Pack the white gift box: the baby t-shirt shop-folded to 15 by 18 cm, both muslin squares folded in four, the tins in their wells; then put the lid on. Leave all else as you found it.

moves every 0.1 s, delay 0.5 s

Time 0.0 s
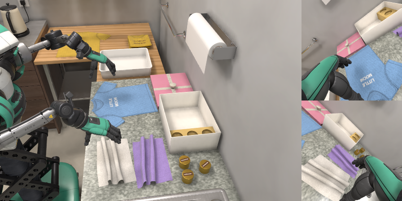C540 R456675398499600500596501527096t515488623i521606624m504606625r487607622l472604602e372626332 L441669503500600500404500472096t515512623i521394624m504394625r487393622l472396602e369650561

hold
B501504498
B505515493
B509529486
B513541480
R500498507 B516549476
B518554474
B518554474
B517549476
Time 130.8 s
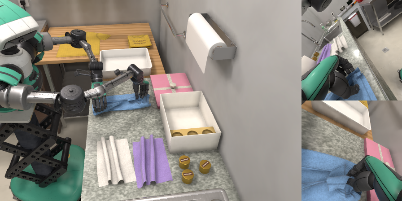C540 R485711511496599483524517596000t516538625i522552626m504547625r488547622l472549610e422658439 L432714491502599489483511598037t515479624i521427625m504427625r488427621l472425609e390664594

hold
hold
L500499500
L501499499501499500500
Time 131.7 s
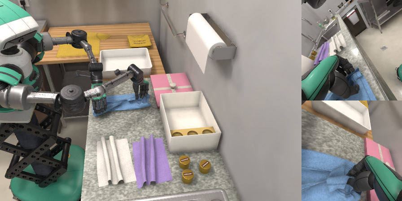C540 R485711511496599483524517596000t516538625i522552626m504547625r488547622l472549610e422658439 L432715490501600493483507598037t515479624i521427625m504427625r488427621l472425609e392663592

L504497496505496501500
L504498496505496501500e508490490
L504499496505496501500
L504499497505496501500
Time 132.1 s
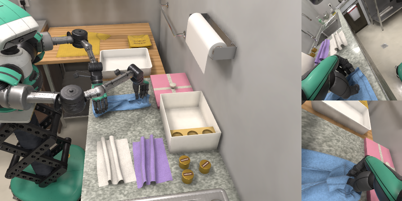C540 R485711511496599483524517596000t516538625i522552626m504547625r488547622l472549610e422658439 L433714488500600499478501597037t515479624i521427625m504427625r488427621l472425609e394661589

L504499497505496501500
L503500498505497501500
L503500498505497502500
L503501498505496502500
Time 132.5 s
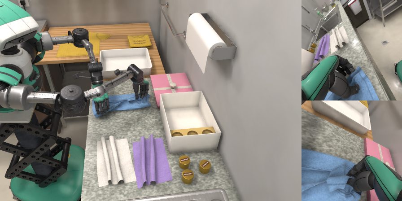C540 R485711511496599483524517596000t516538625i522552626m504547625r488547622l472549610e422658439 L435713487498600505472494596037t515479624i521427625m504427625r488427621l472425609e397658585

L504502498505496501500
L504503498505497501500
L503504498505497502500
L503505499505497502500
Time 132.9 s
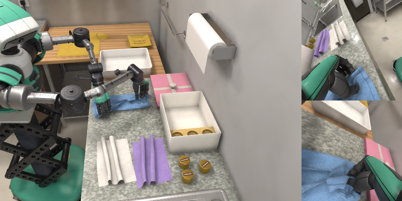C540 R485711511496599483524517596000t516538625i522552626m504547625r488547622l472549610e422658438 L436713486495599513467486593037t515479624i521427625m504427625r488427621l472425609e400656581

L503505499505497502500
L502504499504498502500
L502504499503498501500
L502503499503498501500
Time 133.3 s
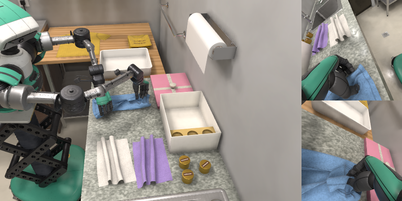C540 R485711511496599483524517596000t516538625i522552626m504547625r488547622l472549610e422658439 L438714486492598520462478590037t515479624i521427625m504427625r488427621l472425609e402654576

L501502500
hold
hold
L499501502
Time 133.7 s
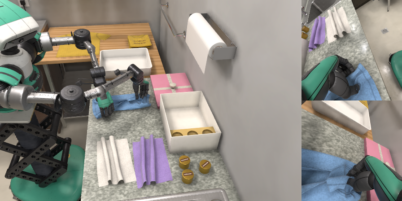C540 R485711511496599483524517596000t516538625i522552626m504547625r488547622l472549610e422658439 L439716485488596526459471587037t515479624i521427625m504427625r488427621l472425609e403654572

L498501504i500499500
L497501506
L497501507
L497501507
L497501506
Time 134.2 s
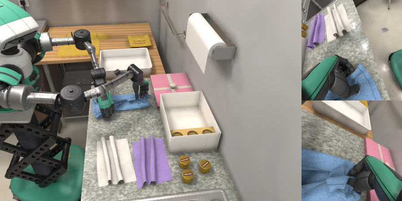C540 R485711511496599483524517596000t516538625i522552626m504547625r488547622l472549610e422658438 L439717485486595528458469586036t515479624i521428625m504427625r488427621l472425609e404654570

L497501506
L497501505
hold
hold
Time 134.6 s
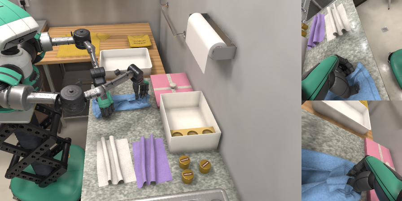C540 R485711511496599483524517596000t516538625i522552626m504547625r488547622l472549610e422658438 L438717487487595527458470586037t515479624i521427625m504427625r488427621l472425609e403654572

hold
Lt500495500i500504500m500505500r500504500l500505500
L500501501500500500500
L500500501499500499500i500504500m500505500r500505500l500505500
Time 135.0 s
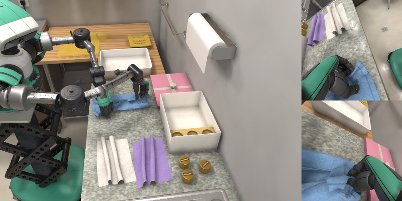C540 R485711511496599483524517596000t516538625i522552626m504547625r488547622l472549610e422658438 L437717489487595527458470586037t515479624i521427625m504427625r488427621l472425609e403654574

L500499500498500499500t500496500i500504500m500505500r500504500l500505500
L499499499498500499500t500496500i500504500m500505500r500504500l500505500
L499499499498500499500i500504500m500505500r500504500l500505500
L500499500498500499500t500496500i500504500m500505500r500504500l500505500
L500499500498500499500t500496500i500504500m500505500r500504500l500505500
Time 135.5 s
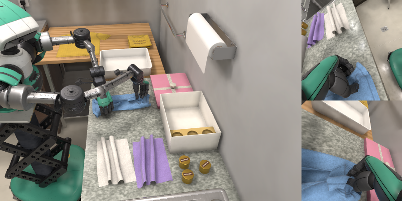C540 R485711511496599483524517596000t516538625i522552626m504547625r488547622l472549610e422658438 L437717490487595527458470586029t515475624i521431625m504431625r488430621l472429609e402654575

L500499499498500499500t500496500i500504500m500505500r500504500l500505500
L500499499498500499500t500496500i500505500m500505500r500504500l500505500
L500499500498500499500t500496500i500505500m500505500r500504500l500505500
L500499500498500499500t499496500i500505500m500506500r500504500l501505500e499497502
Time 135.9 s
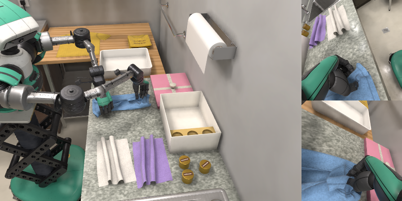C540 R485711511496599483524517596000t516538625i522552626m504547625r488547622l472549610e422658439 L437717489488596525458473586021t515471624i521434625m504436625r488435621l472434609e402654576

Lt499495500i500505500m500506500r500504500l501506500
L500499500499500500500t500495500i500505500m500506500r500505500l500505500
Lt500495500i500506500m500506499r500505500l500505500
L500499499499500500500t500493499i500507499m500506499r500505500l500504500
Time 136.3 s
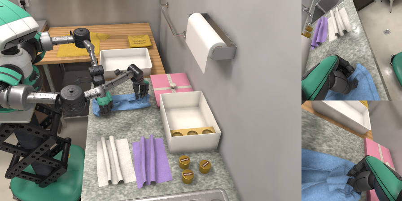C540 R485711511496599483524517596000t516538625i522552626m504547625r488547622l472549610e422658438 L438717489490597521457476587010t516466624i521440625m504443626r488440621l472441609e401655577

Lt500496499i500508498r500505500
Lt501486496i499508497m501505497r500505500
Lt503468487i498516493m501510494
Lt506454475i497524488m502514491
